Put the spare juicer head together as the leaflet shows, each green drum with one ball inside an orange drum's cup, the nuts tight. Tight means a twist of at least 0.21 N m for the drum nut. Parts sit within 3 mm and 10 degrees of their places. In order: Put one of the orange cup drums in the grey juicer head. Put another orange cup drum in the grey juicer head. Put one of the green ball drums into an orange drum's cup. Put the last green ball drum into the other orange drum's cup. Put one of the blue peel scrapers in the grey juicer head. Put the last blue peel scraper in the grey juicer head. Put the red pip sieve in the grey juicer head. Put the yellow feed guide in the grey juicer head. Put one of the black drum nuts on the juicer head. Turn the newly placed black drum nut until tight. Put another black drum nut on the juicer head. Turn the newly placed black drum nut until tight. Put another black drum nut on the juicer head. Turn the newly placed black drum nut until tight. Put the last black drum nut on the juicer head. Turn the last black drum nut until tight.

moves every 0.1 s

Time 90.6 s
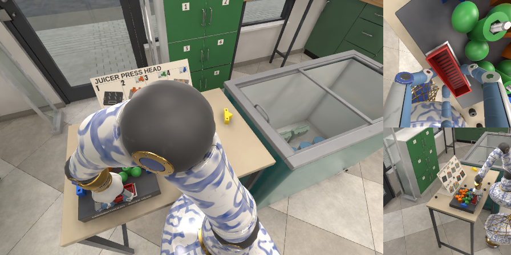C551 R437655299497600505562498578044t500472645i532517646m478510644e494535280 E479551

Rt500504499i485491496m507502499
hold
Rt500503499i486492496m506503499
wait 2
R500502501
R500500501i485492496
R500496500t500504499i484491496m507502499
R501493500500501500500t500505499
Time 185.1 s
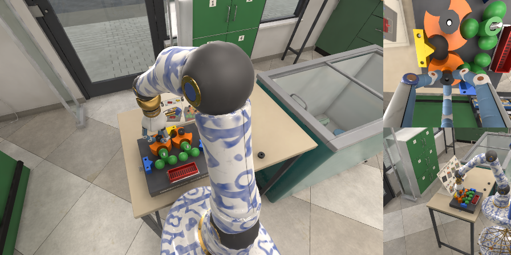C551 R466644353500600500483500401022t500481644i516510645m484510645e508535300 E479551

R500499500500541500500i471482478
R501499500500553500500t500522487i470482477m528482479
R501499500500559500500t500524485i469481475m529481477
R500499500500559500500
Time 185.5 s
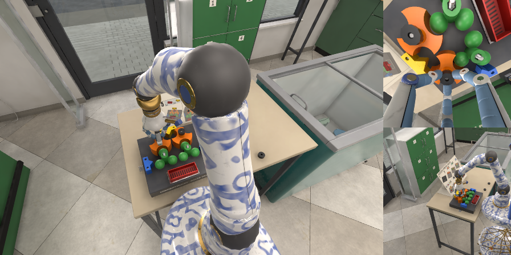C551 R466644353500600500424500435022t500481644i516510645m484510645e507535299 E479551

R500499500500559500500
R500499500501559500500
R501499500501559500500
R501499500500559500500
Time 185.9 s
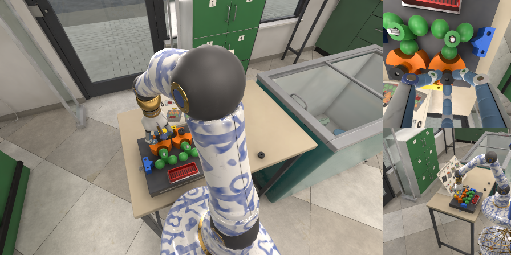C551 R466644354500600500400500504022t500481644i516510645m484510644e505535298 E479551

R500499500500560500500
R500499500500559500500
R500499500500559500500
R500499500500559500500m529481478e492500494
